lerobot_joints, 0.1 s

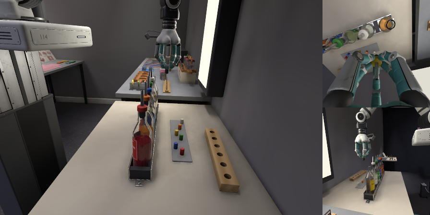R joints -30 30 109 -1 40 2, 502 250 277, 1 0 -100, 88 47 1, 21, tips 0 -19 147, 19 -6 147, 11 15 147, -10 14 146, -17 -5 147. Torso joints 861. Base. Camera 625 -525 401, -17 91 -39, 98 20 4
{"j1.pos": -29.6, "j2.pos": 30.5, "j3.pos": 109.2, "j4.pos": -0.6, "j5.pos": 39.8, "j6.pos": 2.1, "grip.pos": 13, "thumb_x.pos": 0.0, "thumb_y.pos": -18.8, "thumb_z.pos": 146.5, "index_x.pos": 18.9, "index_y.pos": -5.9, "index_z.pos": 146.7, "middle_x.pos": 11.1, "middle_y.pos": 15.3, "middle_z.pos": 147.1, "ring_x.pos": -10.2, "ring_y.pos": 14.2, "ring_z.pos": 146.1, "little_x.pos": -16.5, "little_y.pos": -5.3, "little_z.pos": 147.1, "t1.pos": 861.1, "forward.pos": 0.0, "left.pos": 0.0, "turn_left.pos": 0.0}

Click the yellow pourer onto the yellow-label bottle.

{"j1.pos": -34.9, "j2.pos": 27.1, "j3.pos": 112.8, "j4.pos": -0.2, "j5.pos": 39.9, "j6.pos": 7.0, "grip.pos": 4, "thumb_x.pos": 0.0, "thumb_y.pos": -4.5, "thumb_z.pos": 139.0, "index_x.pos": -1.8, "index_y.pos": 0.2, "index_z.pos": 134.1, "middle_x.pos": -1.1, "middle_y.pos": -3.5, "middle_z.pos": 134.1, "ring_x.pos": 1.3, "ring_y.pos": -1.2, "ring_z.pos": 134.7, "little_x.pos": 5.0, "little_y.pos": 1.3, "little_z.pos": 134.3, "t1.pos": 861.1, "forward.pos": 0.0, "left.pos": 0.0, "turn_left.pos": 0.0}
